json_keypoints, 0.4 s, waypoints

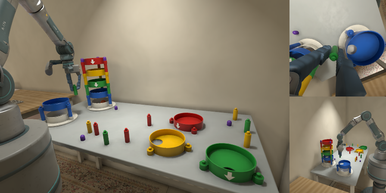R 512 186 187, 1 -1 -100, -64 77 -1, 20. Base. Camera -180 -664 397, 86 43 -28, 43 -90 -6
{"arm": {"points": [511.2, 186.9, 307.0, 524.7, 170.3, 187.2, 498.9, 201.1, 186.8]}, "base": [0.0, 0.0, 0.000]}

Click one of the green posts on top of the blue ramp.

{"arm": {"points": [493.4, 295.7, 308.4, 500.4, 287.9, 188.5, 487.3, 303.4, 188.4]}, "base": [0.7, 1.1, 0.000]}
